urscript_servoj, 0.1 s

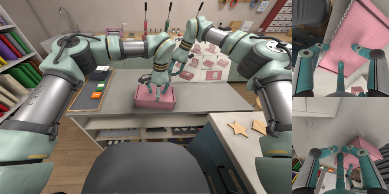R joints 105 25 -97 58 -98 105 4, 631 -154 979, 2 28 -96, -100 6 0, 12, tips 0 -15 146, 11 6 145, -12 7 145. L joints 105 3 -95 81 -108 106 100, 487 -62 938, 0 0 -100, 56 83 0, 64, tips 0 41 146, 35 -20 147, -33 -18 146. Torso joints 261. Base. Head 0 45. Camera 108 -2 1299, 70 0 -71, 0 -100 0
servoj([1.8346, 0.4320, -1.7008, 1.0075, -1.7097, 1.8270, 0.0651]) # right
rq_move(234) # right
set_thumb([0.000, -0.015, 0.146]) # right
set_index([0.011, 0.006, 0.145]) # right
set_middle([-0.012, 0.007, 0.145]) # right
servoj([1.8362, 0.0490, -1.6649, 1.4213, -1.8855, 1.8525, 1.7417]) # left
rq_move(141) # left
set_thumb([0.000, 0.041, 0.146]) # left
set_index([0.035, -0.020, 0.147]) # left
set_middle([-0.033, -0.018, 0.146]) # left
set_torso([0.261])
set_base([0.000, 0.000, 0.0000])
set_head([-0.0007, 0.7851])

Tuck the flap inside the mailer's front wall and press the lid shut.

servoj([1.8680, 0.4290, -1.7371, 0.9769, -1.7189, 1.8803, -0.0234]) # right
rq_move(249) # right
set_thumb([0.000, -0.009, 0.144]) # right
set_index([0.005, 0.003, 0.142]) # right
set_middle([-0.006, 0.004, 0.142]) # right
servoj([1.8301, -0.0003, -1.6733, 1.3353, -1.8850, 1.8565, 1.7372]) # left
rq_move(135) # left
set_thumb([0.000, 0.041, 0.147]) # left
set_index([0.034, -0.020, 0.147]) # left
set_middle([-0.037, -0.021, 0.147]) # left
set_base([0.000, 0.000, 0.0001])
